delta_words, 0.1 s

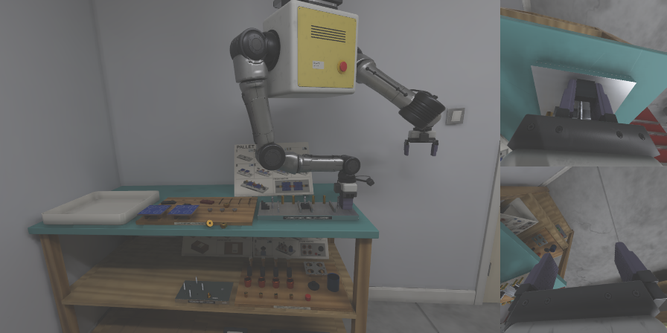R 781 190 1085, -1 100 0, 93 1 -37, 94. L 386 371 933, 0 100 0, -10 0 -100, 26. Base. Camera 1228, -1 20 98, 100 4 0

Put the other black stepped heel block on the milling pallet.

R right 0 tipaway 0 L right 0 tipaway 0 open 10 B500500500
